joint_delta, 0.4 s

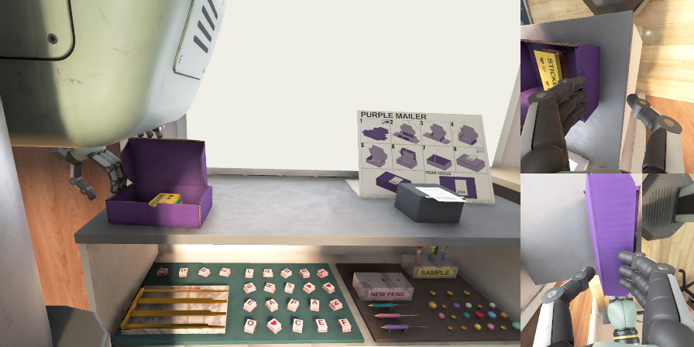R joints 114 -6 -117 76 -68 33 -4, 535 67 932, -5 0 -100, -100 7 5, 35, tips 0 -28 145, 23 25 147, 0 25 146, -23 25 146. L joints 89 50 -109 100 -55 11 46, 514 196 781, -2 -37 -93, 7 93 -37, 60, tips 0 39 145, 23 -38 147, 0 -38 147, -23 -38 147. Torso joints 671. Base. Camera -163 -166 1029, 96 -4 -28, -4 -100 4

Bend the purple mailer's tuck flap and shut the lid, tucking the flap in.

R444496490489510511496501t500500500i500500500m500500500r500501500 L498495497499499493501497t500500500i500507500m500504500r500493501 B500500500
